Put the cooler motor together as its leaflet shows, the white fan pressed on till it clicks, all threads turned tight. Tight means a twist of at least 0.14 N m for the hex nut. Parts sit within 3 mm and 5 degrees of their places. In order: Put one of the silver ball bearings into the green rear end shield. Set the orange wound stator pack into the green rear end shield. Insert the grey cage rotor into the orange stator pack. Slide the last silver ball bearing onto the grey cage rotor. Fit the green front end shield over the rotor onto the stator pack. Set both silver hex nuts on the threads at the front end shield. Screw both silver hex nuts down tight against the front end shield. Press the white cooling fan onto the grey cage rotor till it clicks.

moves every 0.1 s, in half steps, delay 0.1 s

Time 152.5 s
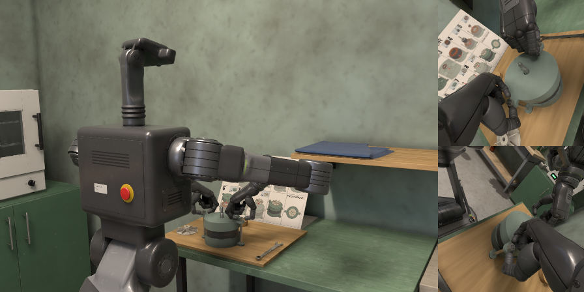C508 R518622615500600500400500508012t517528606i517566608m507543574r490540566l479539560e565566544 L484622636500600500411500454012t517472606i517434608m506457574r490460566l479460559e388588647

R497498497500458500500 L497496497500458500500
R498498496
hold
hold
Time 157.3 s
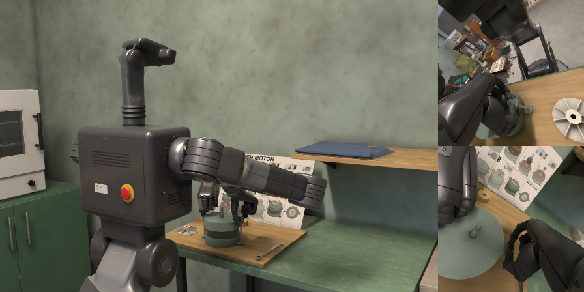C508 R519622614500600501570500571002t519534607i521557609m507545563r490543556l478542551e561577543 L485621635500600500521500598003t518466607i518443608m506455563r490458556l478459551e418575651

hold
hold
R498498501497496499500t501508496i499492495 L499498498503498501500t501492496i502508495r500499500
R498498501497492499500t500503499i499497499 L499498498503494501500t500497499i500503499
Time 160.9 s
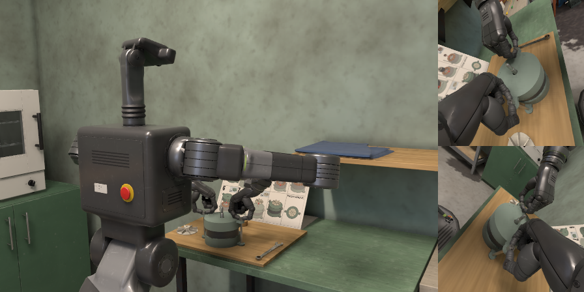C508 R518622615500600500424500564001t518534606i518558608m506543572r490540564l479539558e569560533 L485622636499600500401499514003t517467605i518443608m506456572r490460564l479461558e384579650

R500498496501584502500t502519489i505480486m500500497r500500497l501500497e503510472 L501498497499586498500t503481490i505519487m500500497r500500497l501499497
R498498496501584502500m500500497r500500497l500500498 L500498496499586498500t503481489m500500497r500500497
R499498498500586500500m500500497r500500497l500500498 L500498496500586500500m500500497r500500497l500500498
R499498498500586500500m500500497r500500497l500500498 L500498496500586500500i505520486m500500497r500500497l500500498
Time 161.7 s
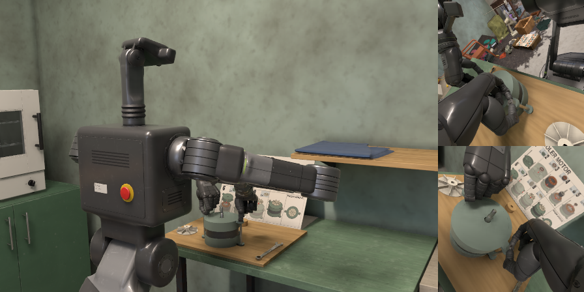C508 R519622614500600500521500598001t518534606i518557609m506544564r490540558l479540552e568568531 L485621635500600500467500594002t518466606i518443609m507456565r490459558l479460552e403576653

R499496498500552500500m500501499r500501499l500501499e483518542 L498500496502552499500i505520485m500499498r499499499l500499499
R499496498500542500500 L498500496503542501500e539488499
R499496498500536500500 L497500497503534501500
R498496501500528500500i505480485r500502499l500501500e488506527 L497500499501528502500r500499499
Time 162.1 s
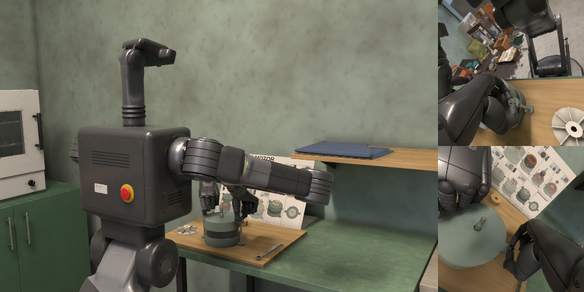C508 R519622614500600501552500586002t518534606i518557609m506544563r490541557l478541551e565572538 L485621635500600500499500600003t520467607i518443609m507455563r490458557l478459551e412575652

R498496501500524500500e491496525 L497500499500524500500
R498496501499518498500 L497500499500518500500
R498496501499514498500 L497500499502514499500
R498496501500510500500 L497500499500512500500
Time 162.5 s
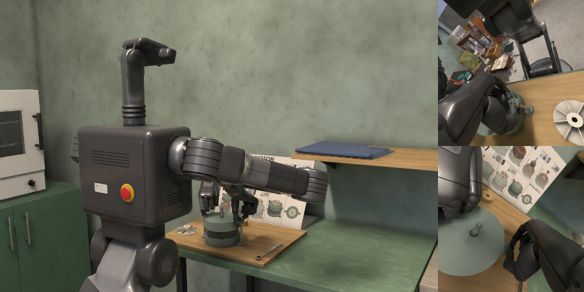C508 R519622614500600501564500577002t518534606i518557609m506544563r490543556l478542551e563572542 L485621635500600500513500599003t520467607i518443609m507455563r490458556l478459551e416574652

R498496501500510500500 L496500500501510502500
R496496502498510501500 L496500500501510502500
R497496503498510501500 L496500500502510499500
R497496503500510500500 L496500500502512499500
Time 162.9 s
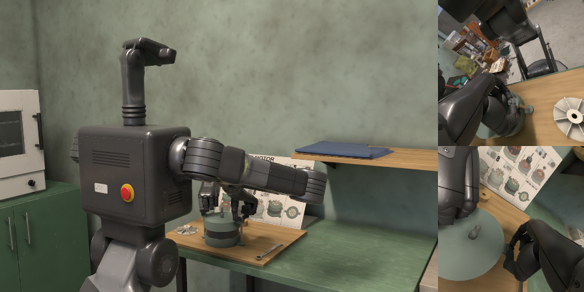C508 R519622614500600500568500573002t518534606i518557609m506544563r490543556l478542551e562573544 L485621634500600500520500598003t520467607i518443609m507455563r490458556l478459551e418574651

R496496502500510500500 L496500502500512500500
R496498502500510500500 L496500502500510500500t499481487
R496498502500508500500 L496500502500508500500
hold
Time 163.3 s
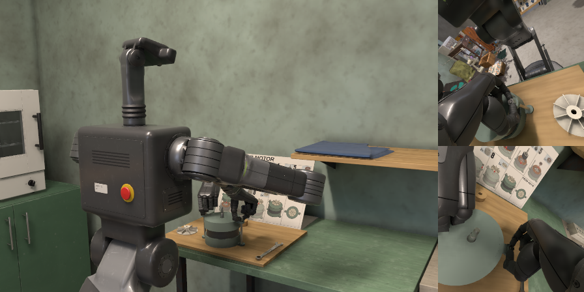C508 R519622614500600500573500568002t518534606i518557609m506544563r490543556l478542551e561574545 L485621634500600500526500597003t520467607i518443609m507455563r490458556l478459551e420573651

hold
hold
L496500500
hold
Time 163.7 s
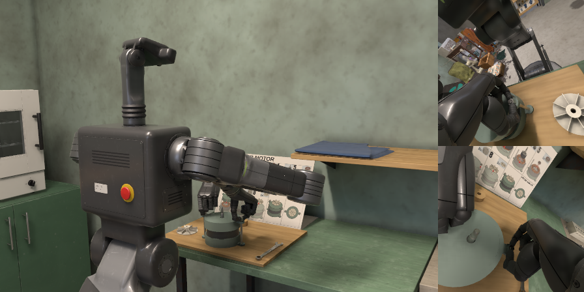C508 R519622614500600501574500567002t518534606i518557609m506544563r490543556l478542551e561574546 L485621635500600500527500596003t520466607i518443609m507455563r490458556l478459551e420573651

hold
hold
Lt499481488
hold
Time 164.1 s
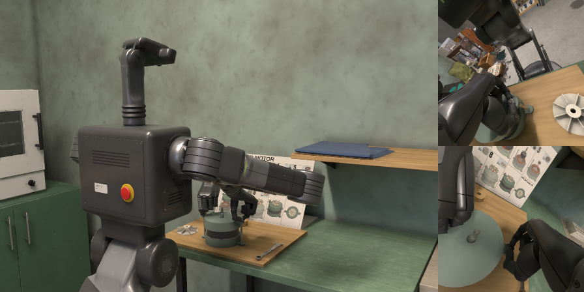C508 R519622614500600501574500567002t518534606i518557609m506544563r490543556l478542551e561574546 L485621635500600500527500596003t520466607i518443609m507455563r490458556l478459551e420573651

hold
R496496502500496500500t501517490i504482487 L496500500502498499500t498483491i504518487
R496496502500492500500t501507496i502492495 L496500500502494499500t499493496i502508495
R498496501500490500500t500499500i500501500 L497500499500490500500t501500500i500500501
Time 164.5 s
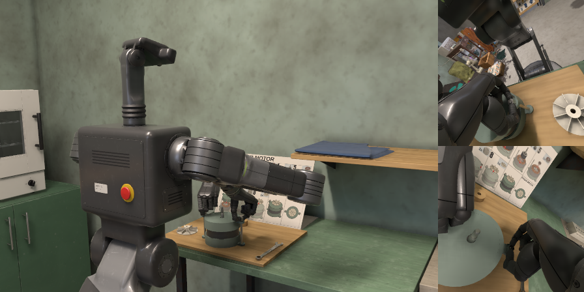C508 R519622614500600501573500568002t518534606i518557609m506544563r490543556l478542551e561574546 L485621635500600500526500596002t519466607i518443609m507455563r490458556l478459551e420573651

R498498501500484500500 L497500499500484500500t501501500i500499500
R498498501499458498500t500498500i499502500 L497500499500458500500t501502500i500498500
R498498501499428498500t500498500i499502500e533466445 L498500501502428499500t500503500i499497500
R500498500499408498500t500495500i499505499m500500501 L500498500499408498500t500505500i499494500m500500501r500500501e416512512
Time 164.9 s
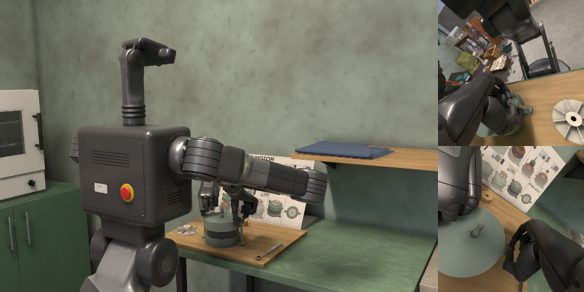C508 R519622614500600500559500581005t518532607i518559609m506544563r490543556l478542551e563573543 L485621635500600500508500600005t519468607i519441609m507455563r490458556l478459551e417574651

R500498500500402500500t499493500i499508499m500499505r500499502l500500503 L500498500499402498500t499506500i499490500m500501505r500502503l501502503
R498498501500400500500t499495500i499506499m500498507r500498506l501498505 L500498500499402498500t499502500i499491499m500501506r500502506l500502505
R497498499500402500500t500500499i500503500m500499507r500499504l501497506 L498498501500402500500t498500500i499496499m500500506r500501504l500501504
R498496501500408500500t500502500m500500506r500497504l500499503e512452482 L498496501499408498500m500500506l500500502
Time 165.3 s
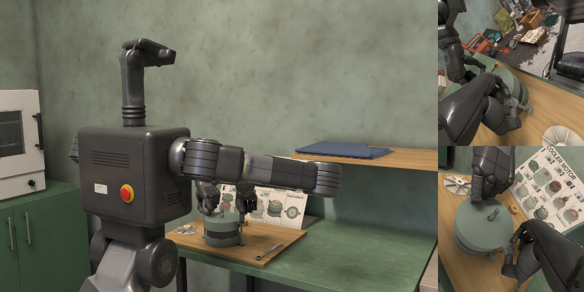C508 R519622614501600500499500600014t517525607i517566608m506543569r490541560l478541555e569565531 L485622635500600501447499585014t519473607i517432608m507456568r490460561l478461555e401576653

R498496501501414502500m500501504r500498504l500500502e507446501 L498496501499414498500i500502500m500500505r500500502l501500502
R499496503501436502500i500499500l500500502 L498496501499436498500
R498498501501466502500 Lr500500502
Rr500501501 L499498498500490500500i500501500r500500502l500500502
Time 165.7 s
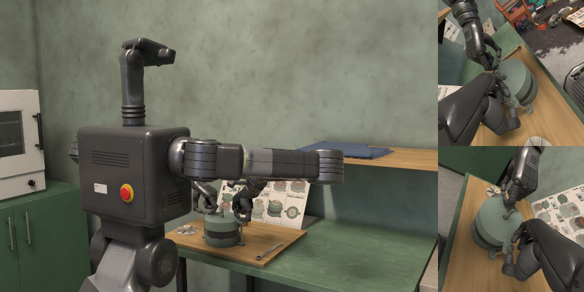C508 R518621615500600500451500587012t517527607i518566608m506544574r490539564l478540558e571556529 L485621636500600500413500548013t517473607i517433608m507456573r490459563l479461557e389577652

R499498498r500501501l501500501 Lm500500501r500500502
Rr500501501 Lr500500502l500500502
R499498498500506500500t500503500i500496500 L497498499500498500500t500497500i500503500
R498498496500524500500t500505500i500495500r500500501 L497498499500486500500t500495499i500505500
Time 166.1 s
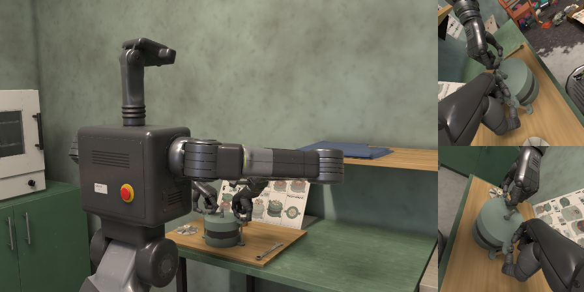C508 R518621615500600500450500586012t517528607i517566608m506544574r490540565l479540559e571556529 L485621635500600500412500547012t517472607i517434608m507456574r490459565l478461559e388577652

R498498496500540500500i501495500l500499500 L497498499500478500500
R499498498500536500500i501495500 Lt500497500i500505500
R500498500502520499500i501495500 Lt500501500i500505500
R500498500500508500500t500502500i500495500 L500500500500502500500t500504500i500505500
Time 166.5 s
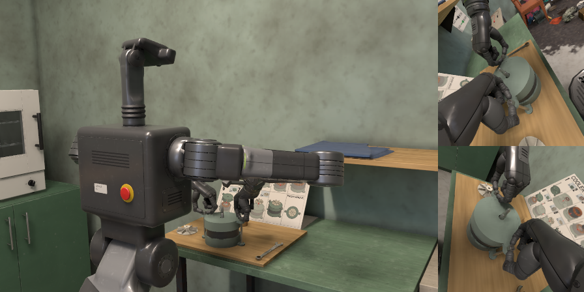C508 R519621615500600500468500595004t517533607i518559608m506544574r490540566l479539559e571558528 L485621635500600500407500538005t517468607i518440608m507456574r490459566l478461559e386577652

R499498498500508500500t501499499i500499499 L502500499500508500500i500505500
R499498498500518500500t501507496i501492495m500500499r500500498l500501499 L501498497500520500500t501500500i500501500
R499498498500528500500t502515491i503486490m500500497r500500497l501500497 L499496498500530500500t501490496i501507495m500500498r500500499l501500499
R499498498500532500500t502519489i504482487l501500497 L499498498500532500500t502482492i503513490m500500497r500500497l501500497
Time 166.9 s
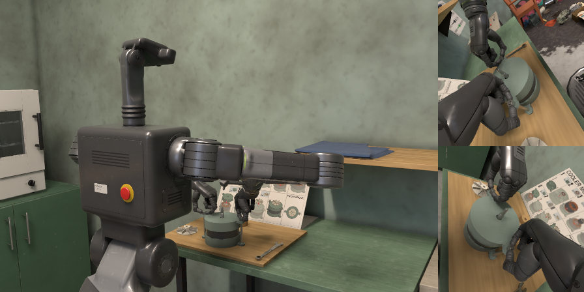C508 R519622615500600500477500597002t517534606i518558608m506544573r490540565l479539559e570559529 L485621635500600500411500545005t518470606i518443608m507456574r490459566l478461559e387577652

R499496498502530499500m500500497r500500497l501500497e498508505 L499498498500530500500t502480490i504517487m500500497
R499498498502522499500t503519489i504480487m500500497r500500497 L499498498500522500500m500500497r500500497l501500497
R499498498500512500500m500500497r500500497l500500498 Lt501480489i504520486m500500497r500500497l500500498
R499498498498508501500i504480486m500500497r500500497l500500498 L498498496502508499500m500500497l500500498
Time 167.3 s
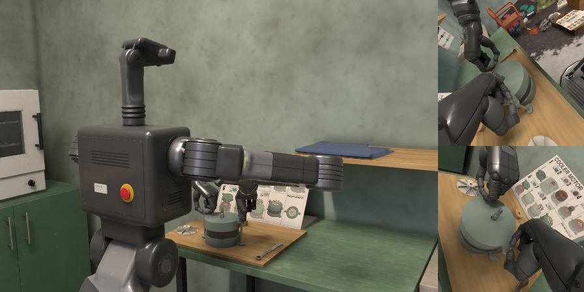C508 R519621615500600501494499600002t517534606i519558608m506544569r491540561l479539555e570561529 L485621636500600500420500560002t519467606i518443608m507456570r490460562l479461556e391577652

R499498498498506501500 L498498496500506500500m500500497r500500497l500500498
R499498498500506500500m500500497r500501497l500501498 L498500496500508500500m500500497l500499498
R499498498500506500500 L498500496500506500500m500500497r500499497l500499498
R499498498500506500500m500500497l500501498 L498500496500506500500
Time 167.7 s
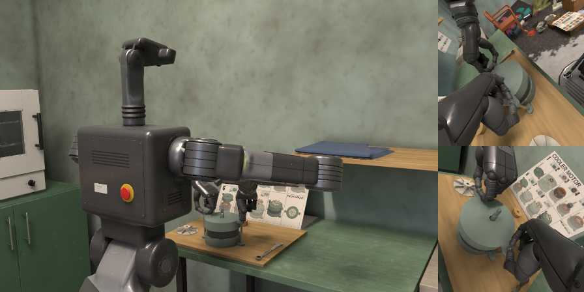C508 R519621615500600500498500600002t517534606i519557609m506544566r491540558l479540553e570561530 L485621636500600500422500563002t519467606i519443609m507456566r490460559l479460553e391577653

R499498498500506500500m500501498r499501499 L498500496500506500500m500500497l500499498
R499498498499506498500 L498500496500508500500m500499498r499499498
R499498498499506498500 L498500496500508500500
R499498498500506500500r500501499l500501499 L498500496500508500500
